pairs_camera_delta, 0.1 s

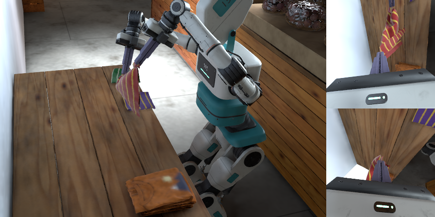R -174 -169 1726, -19 98 -7, 86 20 47, 2. L -95 -184 1470, -61 71 36, 75 37 54, 2. Base. Camera 1864, 6 -84 -53

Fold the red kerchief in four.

R: position x=-2 y=+25 z=+11 rotation rx=-5.1 ry=-0.7 rz=-4.1 grip=+1 | L: position x=-3 y=-26 z=-1 rotation rx=-4.2 ry=-3.3 rz=+0.1 grip=+1
